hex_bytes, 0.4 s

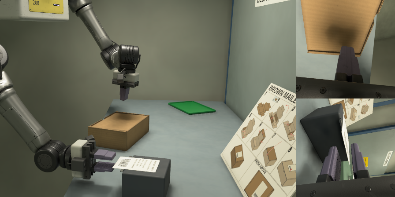R -97 359 795, 98 0 -19, 0 -100 0, 22. L -92 274 1233, -10 99 4, -94 -10 33, 0. Base. Camera 1253, 0 22 98, 100 -2 0

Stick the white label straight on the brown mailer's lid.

8027F18E4800800800C41800800800800800800FFF800800800
